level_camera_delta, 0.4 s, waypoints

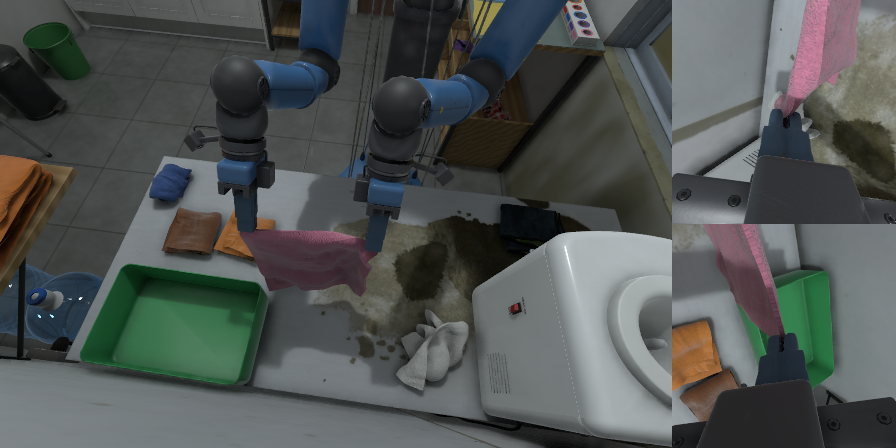R -145 487 250, -8 84 -54, -12 -54 -83, 3. L 76 488 216, -8 84 -54, 13 55 83, 4. Base. Camera 1540, 2 89 46, 100 -2 0

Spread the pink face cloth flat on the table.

R501500500500500500497 L501500501500499500496 B500500500
